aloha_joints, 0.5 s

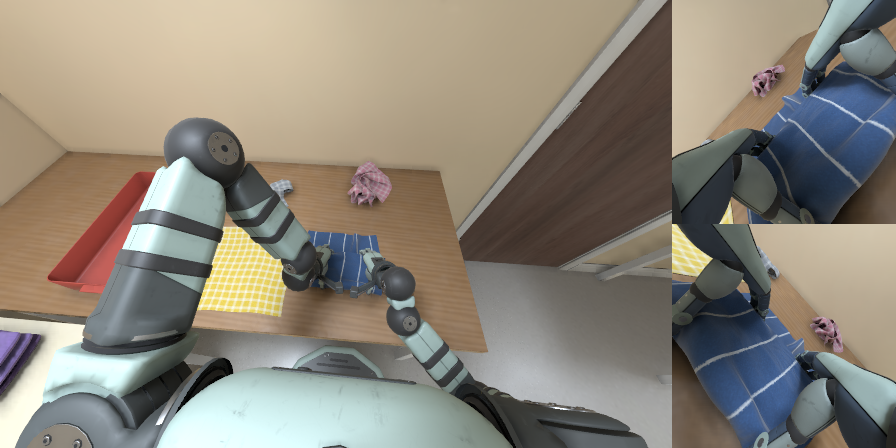R joints 2 17 138 129 -31 85 -172, 392 -57 10, -2 12 -99, 98 18 0, 81, tips 13 -18 99, 17 103 95, 3 96 103, -10 94 101. L joints 115 0 33 129 34 47 18, 396 57 11, -1 -12 -99, -99 11 -1, 81, tips 13 18 99, 17 -93 102, 3 -95 103, -10 -94 100. Torso joints 717. Base. Head 5 55. Camera 125 6 640, 57 5 -82, 9 -100 0
[2.000, -0.003, 0.569, 2.247, 0.587, 0.817, 0.314, 1.00, 0.013, 0.018, 0.099, 0.017, -0.093, 0.102, 0.003, -0.095, 0.103, -0.010, -0.094, 0.100, 0.039, 0.290, 2.411, 2.259, -0.535, 1.477, -3.003, 1.00, 0.013, -0.018, 0.099, 0.017, 0.103, 0.095, 0.003, 0.096, 0.103, -0.010, 0.094, 0.101, 0.717, 0.000, 0.000, 0.000, 0.088, 0.961]

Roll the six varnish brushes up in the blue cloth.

[2.011, -0.011, 0.578, 2.269, 0.608, 0.820, 0.346, 0.75, 0.013, -0.009, 0.105, 0.017, -0.073, 0.108, 0.003, -0.081, 0.106, -0.010, -0.082, 0.102, 0.053, 0.310, 2.392, 2.273, -0.533, 1.493, -2.975, 0.97, 0.013, 0.003, 0.105, 0.017, 0.091, 0.101, 0.004, 0.083, 0.106, -0.010, 0.090, 0.102, 0.717, 0.000, 0.000, 0.000, 0.087, 0.961]
